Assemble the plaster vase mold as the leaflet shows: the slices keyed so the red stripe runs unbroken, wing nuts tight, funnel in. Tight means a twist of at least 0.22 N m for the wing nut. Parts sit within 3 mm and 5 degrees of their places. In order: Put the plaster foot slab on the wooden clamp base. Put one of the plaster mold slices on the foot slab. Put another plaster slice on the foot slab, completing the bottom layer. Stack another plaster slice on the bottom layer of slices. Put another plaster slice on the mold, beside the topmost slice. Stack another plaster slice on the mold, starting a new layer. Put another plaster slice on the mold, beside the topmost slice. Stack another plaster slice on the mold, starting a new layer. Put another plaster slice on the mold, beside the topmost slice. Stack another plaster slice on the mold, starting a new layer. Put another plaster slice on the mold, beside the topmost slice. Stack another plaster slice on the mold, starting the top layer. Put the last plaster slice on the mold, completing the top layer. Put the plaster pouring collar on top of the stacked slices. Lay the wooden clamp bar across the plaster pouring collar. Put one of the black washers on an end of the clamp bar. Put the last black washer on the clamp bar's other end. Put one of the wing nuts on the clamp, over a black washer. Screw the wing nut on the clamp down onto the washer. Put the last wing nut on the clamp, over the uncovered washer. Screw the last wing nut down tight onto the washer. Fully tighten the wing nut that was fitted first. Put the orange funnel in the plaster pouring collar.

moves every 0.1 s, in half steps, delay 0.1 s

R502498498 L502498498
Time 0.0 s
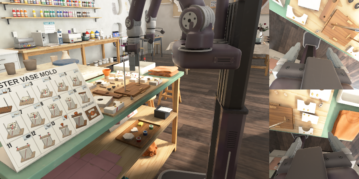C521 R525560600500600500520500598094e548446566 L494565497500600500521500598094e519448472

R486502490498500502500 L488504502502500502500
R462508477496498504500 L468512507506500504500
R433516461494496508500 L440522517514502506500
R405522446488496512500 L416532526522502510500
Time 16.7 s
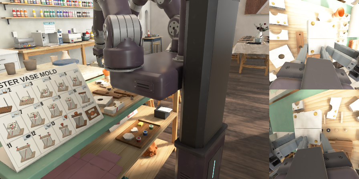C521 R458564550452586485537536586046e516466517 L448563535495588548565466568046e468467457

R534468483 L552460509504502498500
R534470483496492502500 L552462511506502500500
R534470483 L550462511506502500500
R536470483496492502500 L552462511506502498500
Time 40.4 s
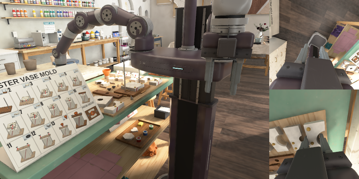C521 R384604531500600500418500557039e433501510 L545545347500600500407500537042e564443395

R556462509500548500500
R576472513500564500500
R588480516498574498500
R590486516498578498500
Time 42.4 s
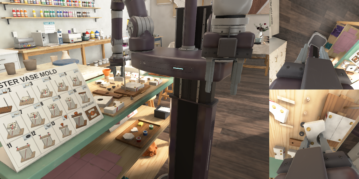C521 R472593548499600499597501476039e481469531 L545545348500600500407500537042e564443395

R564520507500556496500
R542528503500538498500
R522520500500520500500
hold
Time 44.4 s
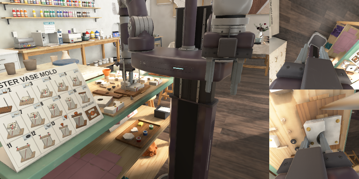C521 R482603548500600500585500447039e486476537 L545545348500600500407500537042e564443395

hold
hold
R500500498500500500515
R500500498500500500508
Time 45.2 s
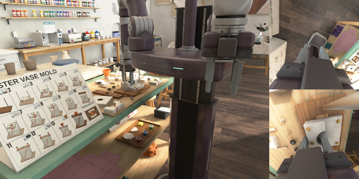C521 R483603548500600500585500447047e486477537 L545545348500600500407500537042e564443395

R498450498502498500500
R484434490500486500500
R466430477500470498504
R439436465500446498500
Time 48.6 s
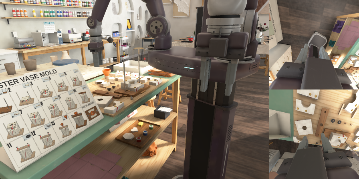C521 R450564517500600500521500598048e489452502 L541545347500600500418500558042e570443389

B482526450
B487518465
B493508483
hold
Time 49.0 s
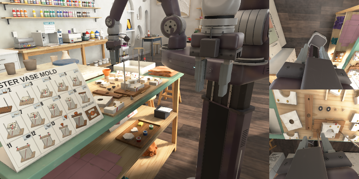C521 R467564526500600501531499595048e504452507 L539545347500600501425499566042e573443386

hold
hold
hold
hold
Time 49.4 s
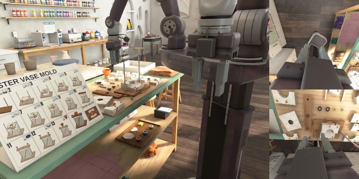C521 R466564527501600500531499595048e504452507 L538545348500600500425500566042e572443386

R484510492500484500500
R458528483500466500500
R430548475500448500500
R411560470500436502500
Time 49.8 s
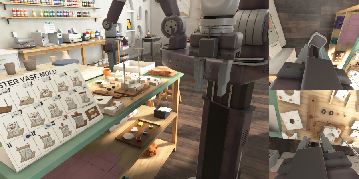C521 R458570523501600501509499600048e496457506 L538545348500600500425500566042e573443386

R403566466498428502500
R401566464498424502500
R401566462500422502500
R403570462500424504500
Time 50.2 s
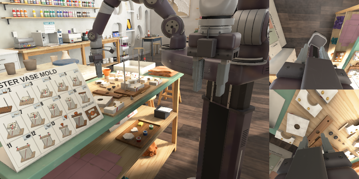C521 R436584516502600500456500590048e480474504 L538545348500600500425500566042e573443386

R407572464498428504500
R415572468498434504500
R436566477500452504500
R462554485500470504500
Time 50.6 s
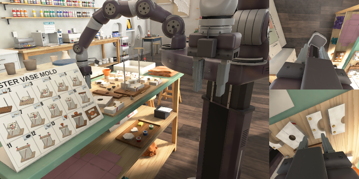C521 R419600509501600500421501561048e469496500 L538545348500600500425500566042e573443386

R484530494500486504500
R496510498
hold
hold
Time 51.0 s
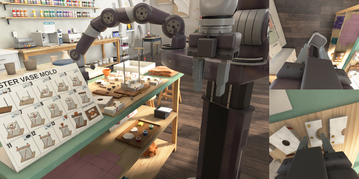C521 R416604508500600500417500556048e468501500 L538545348500600500425500566042e573443386

hold
hold
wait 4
R504496500
hold
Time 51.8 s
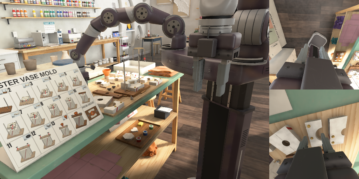C521 R416604508500600500417500556048e468500500 L538545348500600500425500566042e573443386

hold
hold
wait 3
R504510500
R506524498
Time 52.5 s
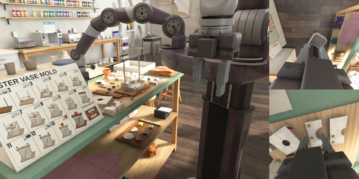C521 R416605508500600500417500556048e468501500 L538545348500600500425500566042e573443386

R506530498
R504528500
R502522500
R504516500
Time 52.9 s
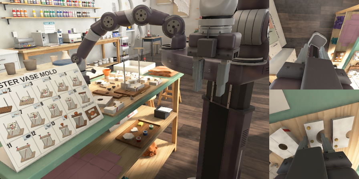C521 R417611508500600500417500556048e467506500 L538545348500600500425500566042e573443386

R502508500500498502500
hold
hold
hold
R502496498500500500483
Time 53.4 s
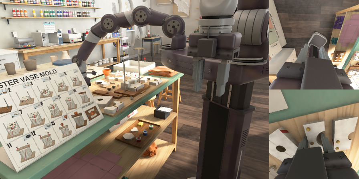C521 R417613508499600500417500555048e467507500 L538545348500600500425500566042e573443386

hold
hold
hold
R502494500
R502486500500500500490
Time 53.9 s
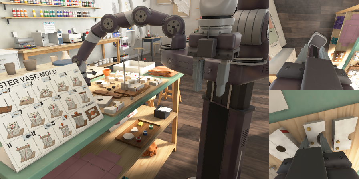C521 R417612508500600500417500555039e467507500 L538545348500600500425500566042e573443386

R502470500
R504454500
R504456498
R504476498
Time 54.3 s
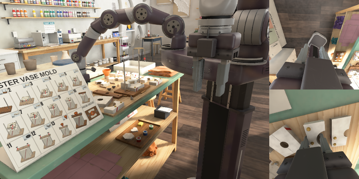C521 R417605508499600500417500555039e468500500 L538545348500600500425500566042e573443386

R502492500
hold
hold
hold
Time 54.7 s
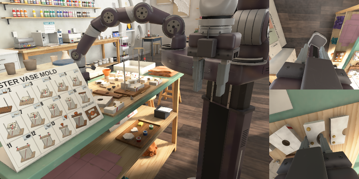C521 R417605508500600500417500555039e468500500 L538545348500600500425500566042e573443386

R518478508
R534458523
R559448543
R583450559
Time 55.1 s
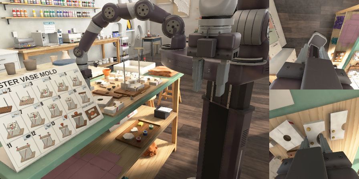C521 R423598513499600500417499555039e471491503 L538546348500600500425500566042e573443386

R597456570
R601460572500502498500
R603462572
R605464572
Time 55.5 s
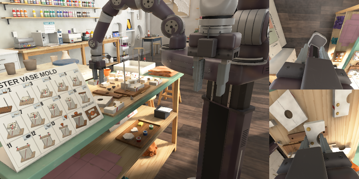C521 R444590529499600499417499556039e483477513 L538545348500600500425500566042e573443386

R605466570
R607466566
R613468556
R617470542502500500500
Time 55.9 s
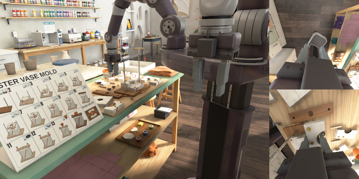C521 R466583543499600500417499556039e496467522 L538545348500600500425500566042e572443386

R622480510
R622492482
R607520466500498498500
R585546462500496498500
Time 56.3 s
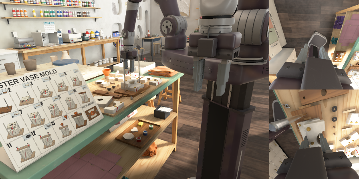C521 R490583542498600500417498555038e509461524 L538545348500600500425500566042e572443386

R557558469500496498500
R530552483500496498500
R514532492
hold
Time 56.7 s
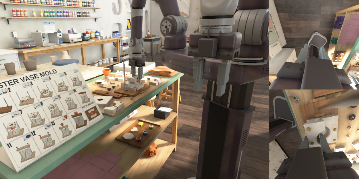C521 R498594538499600500415499553038e508468528 L538545348500600500425500566042e573443386

hold
hold
hold
hold
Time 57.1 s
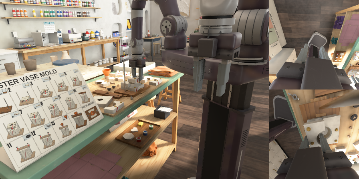C521 R498594538499600500415499553039e508468528 L538545348500600500425500566042e573443386

R500498500
R500500498
R500498498
hold
hold
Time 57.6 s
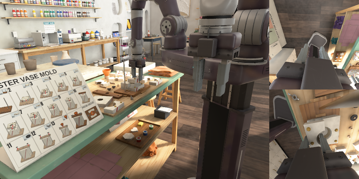C521 R498594538499600500415499553039e507468528 L538545348500600500425500566042e573443386

hold
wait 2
R502510500502498500500
R504522502
R502526502
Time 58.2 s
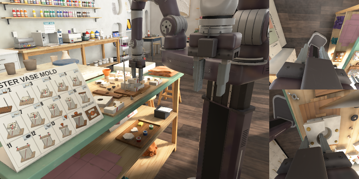C521 R498597538499600501415499552038e506471529 L538545348500600500425500566042e573443386

R502524502
R500520500
R500516500e498518500 Le500498500
R500512500e500514498
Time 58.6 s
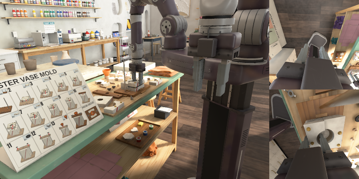C521 R498602539499600501415499552038e505475531 L538545348500600500425500566042e572443386

R500508500e502512498 Le500500500
R500504498
hold
hold
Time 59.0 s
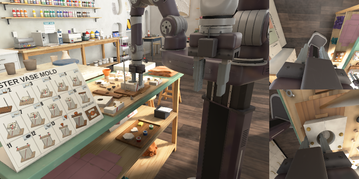C521 R498603539499600501415498552038e505477530 L538545348500600500425500566042e572443386

R500502498500500500515
R500502498500500500508
hold
R502498498
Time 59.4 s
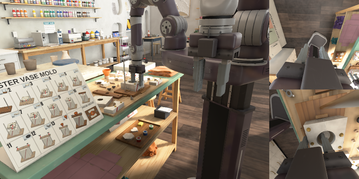C521 R497603539499600501415499552046e505477530 L538545348500600500425500566042e572443386

R502494498
R502474500e514480484
R504456500e526464472 Le502502502
R512448502
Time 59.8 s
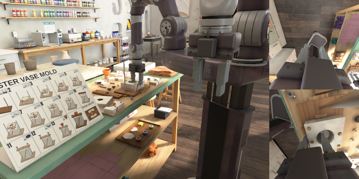C521 R498599539499600501415498553046e508473527 L538545348500600500425500566042e573443387

R524452508
R552470523
R577490541498498498493
R587506562
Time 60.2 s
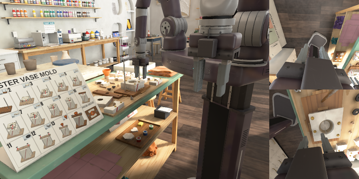C521 R508592544499600501415499552039e517467529 L538546347500600501425500566042e573443386

R585514578
R578520587
R572522593500498498500
R566528593
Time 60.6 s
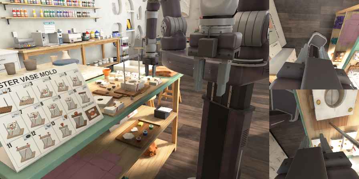C521 R524596562499600499414499551039e530472541 L538545348500600501425500566042e573443386

R558534587
R545536567502498498500
R529534545
R516522522
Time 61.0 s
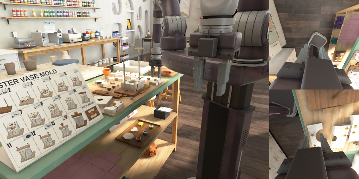C521 R534603577500600499414500550039e537482550 L538545348500600500425500566042e573443386

hold
hold
hold
hold
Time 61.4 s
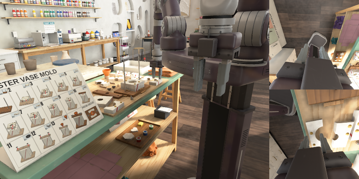C521 R534604578500600500414500550039e537483550 L538545348500600500425500566042e573443386

hold
hold
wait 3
R504518498
R508536498
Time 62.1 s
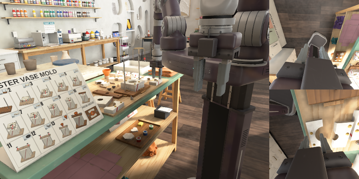C521 R535606578500600500414500550039e537484551 L538545348500600500425500566042e573443386

R506538498
R502528498
R500514498
hold
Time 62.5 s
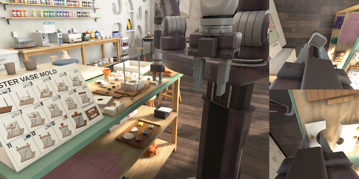C521 R535613578500600500414500550039e538490553 L538545348500600500425500566042e573443386

R500498498
R500498498500500500483
hold
hold
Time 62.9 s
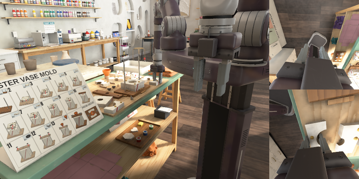C521 R535613578500600500414500550031e537490553 L538545348500600500425500566042e573443386

hold
hold
R500490498
R500480498500500500490
R500464500
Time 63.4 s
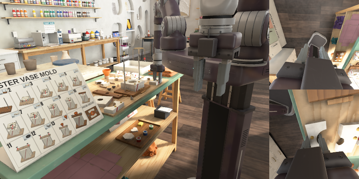C521 R535611578500600500414500550030e537488552 L538545348500600500425500566042e573443386

R500454498
R500466498
R500486496
hold
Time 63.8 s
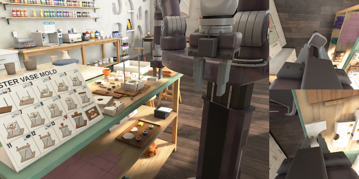C521 R535605577500600500414500550030e538483550 L538545348500600500425500566042e573443386

R500498500
hold
hold
hold
R492480486
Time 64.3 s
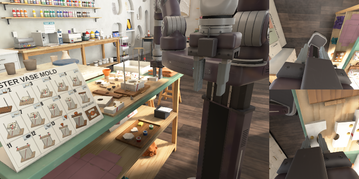C521 R535605578500600499414500550030e538483550 L538545348500600500425500566042e573443386

R483462470502502500500
R469452445500504500500
R455450427
R444454413498502500500
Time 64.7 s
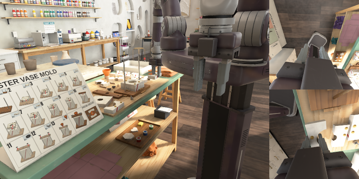C521 R530597570500600501415500552030e533473543 L538545348500600500425500566042e573443386

R438462407500504502500
R434472405
R430480409498502502500
R421490419
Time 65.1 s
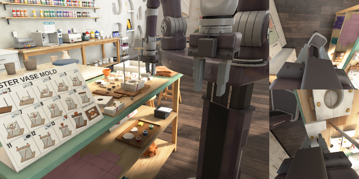C521 R517590550500600501416499554030e523465531 L538545348500600500425500566042e573443386

R417498435
R431510457
R448518477
R472514492
